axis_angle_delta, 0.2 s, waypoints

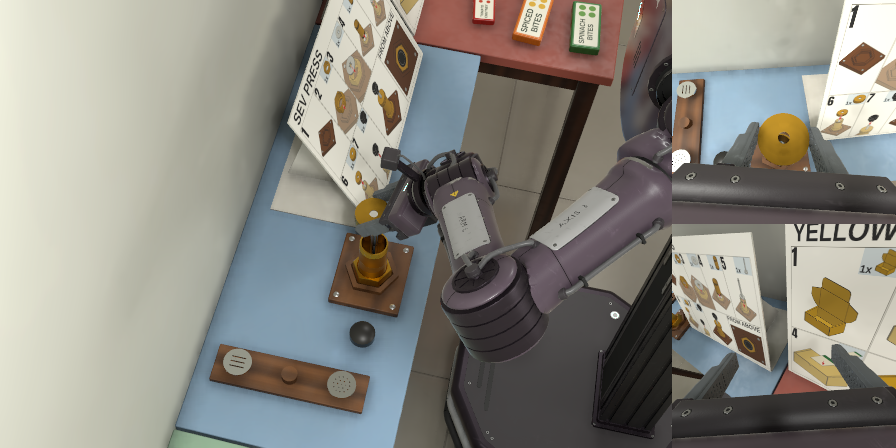R 461 -483 208, 54 54 -65, 52 -82 -25, 110. L 447 131 196, 61 -12 -79, -19 -98 0, 57. Camera 329 955 1500, 11 -52 -85, -97 -22 1

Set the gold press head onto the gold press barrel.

right position: 0.1 0.0 0.0; rotation: -0.79 -0.42 -0.44 0.1
left position: -0.5 0.3 0.0; rotation: -0.07 0.57 0.82 0.1; gripper: 5.1
